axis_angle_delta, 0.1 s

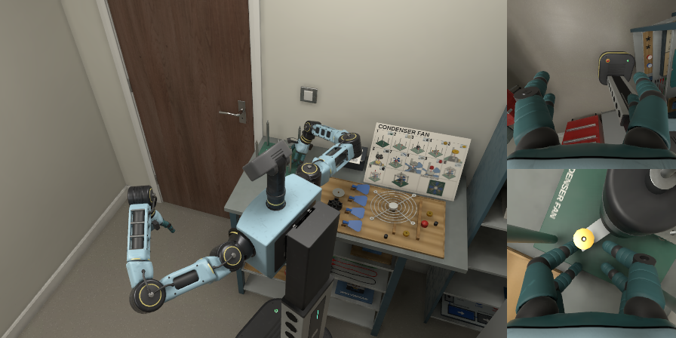R 370 -565 37, 28 30 -91, 72 -69 -1, 31, tips 18 -25 131, 19 23 131, -19 22 131, -19 -22 131. L 338 320 314, 0 0 -100, 0 -100 0, 112, tips 19 66 131, 19 -66 131, -19 -66 131, -19 66 131. Base. Camera -516 736 1457, 49 -54 -69, -77 -64 -4

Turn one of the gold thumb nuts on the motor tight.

right position: 0.1 1.2 0.0; rotation: -0.40 -0.45 -0.80 0.3; gripper: 2.9; thumb: 0.1 0.2 0.0; index: 0.0 0.0 0.0; middle: 0.0 0.0 0.0; ring: 0.0 0.0 0.0
left position: 0.0 0.0 0.0; ring: 0.0 0.0 0.0
base: 0.0 0.0 0.0
